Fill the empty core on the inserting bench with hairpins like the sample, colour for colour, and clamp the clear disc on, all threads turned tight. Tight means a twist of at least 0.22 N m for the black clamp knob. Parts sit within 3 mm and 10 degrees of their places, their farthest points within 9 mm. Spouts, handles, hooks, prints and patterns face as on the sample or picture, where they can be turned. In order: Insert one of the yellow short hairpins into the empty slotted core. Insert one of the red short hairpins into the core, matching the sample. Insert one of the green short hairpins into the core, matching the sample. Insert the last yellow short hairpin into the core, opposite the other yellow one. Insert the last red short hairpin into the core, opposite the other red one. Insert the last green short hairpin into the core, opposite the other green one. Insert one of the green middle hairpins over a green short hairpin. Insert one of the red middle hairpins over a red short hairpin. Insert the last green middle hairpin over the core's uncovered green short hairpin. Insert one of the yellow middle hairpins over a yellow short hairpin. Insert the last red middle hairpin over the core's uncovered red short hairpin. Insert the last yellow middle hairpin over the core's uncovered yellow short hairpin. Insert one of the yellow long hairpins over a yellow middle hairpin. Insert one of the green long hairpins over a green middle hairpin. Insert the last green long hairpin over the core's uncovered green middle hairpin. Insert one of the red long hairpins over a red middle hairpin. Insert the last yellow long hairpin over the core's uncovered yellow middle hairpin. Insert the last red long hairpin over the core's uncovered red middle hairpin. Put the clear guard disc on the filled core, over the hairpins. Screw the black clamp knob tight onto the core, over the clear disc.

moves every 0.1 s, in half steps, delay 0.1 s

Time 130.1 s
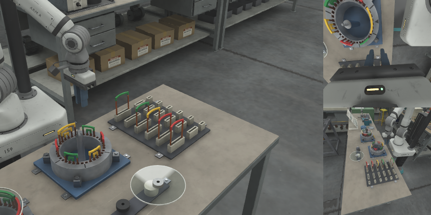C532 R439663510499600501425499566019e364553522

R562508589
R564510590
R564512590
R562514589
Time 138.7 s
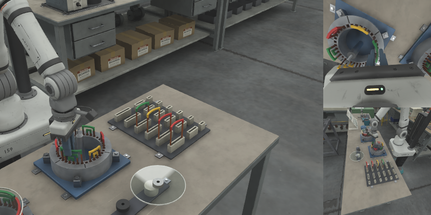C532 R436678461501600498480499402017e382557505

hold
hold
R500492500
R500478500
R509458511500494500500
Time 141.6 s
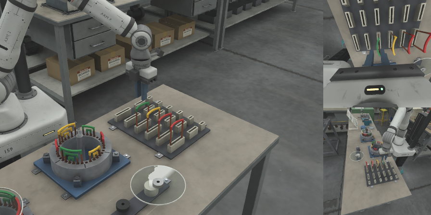C532 R487669530501600500576500435019e407565525

R499536498
R499534498
R500524500500498500481
R500514500
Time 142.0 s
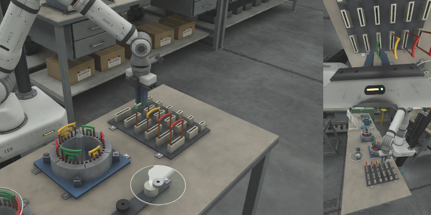C532 R487676530500600500576500435019e410566526

R500506500500500500500
R500502500
hold
hold
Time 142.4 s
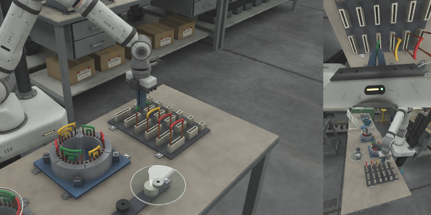C532 R487678530501600500576500435005e411567526

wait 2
R500488500
R500472500
R500444500
R497426500500502500500
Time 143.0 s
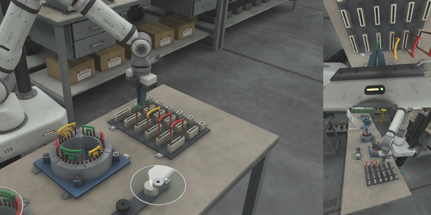C532 R487674530500600500576500435004e410566526

R487426490500510500500
R472438479500522500500
R462452470501530502500
R455462465501536502500
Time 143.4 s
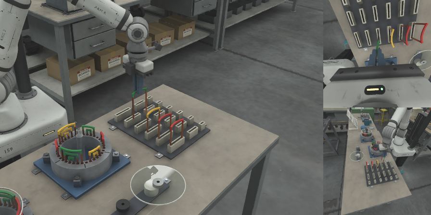C532 R483660527501600501569500427004e401562524

R450470461500538500500
R448474460500538500500
R445476460500538500500
R447478458501538502500
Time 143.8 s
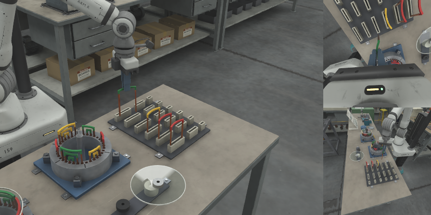C532 R473654520501600501547501412004e390558522

R447480458501538502500
R447480458498538501500
R447482458498538501500
R444482458500538500500
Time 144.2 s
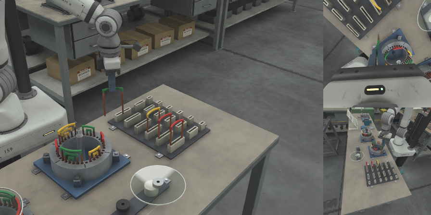C532 R462650511501600501521501402004e379555520

R444484458501538502500
R445484460501536502500
R448488460498534501500
R452494462498532501500
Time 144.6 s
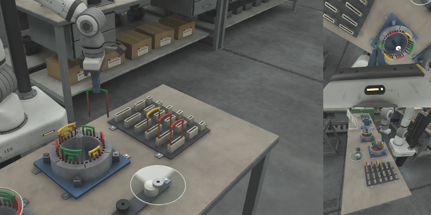C532 R451647503501600502495502400004e368554520

R463500471500522500500
R476508481500512500500
R487506490
hold
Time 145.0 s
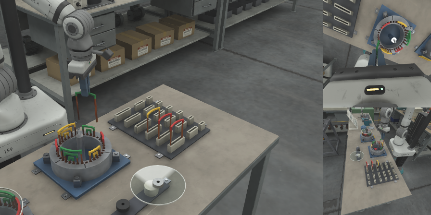C532 R444648497501600502481502402004e362553522

hold
hold
R502512499500498500500
R502528499
R500550500
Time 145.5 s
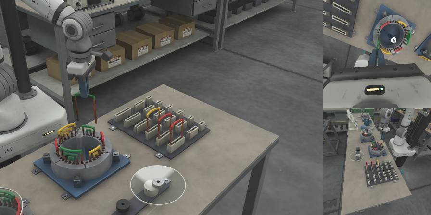C532 R443649497501600502482502402004e362553522

R500564500
R500558500
R500544500
R498530501
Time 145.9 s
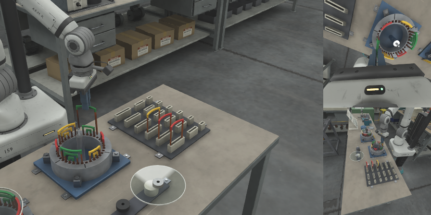C532 R444661497501600502482502402004e368554520

R498526501
R500526500
R500534500
R500546500
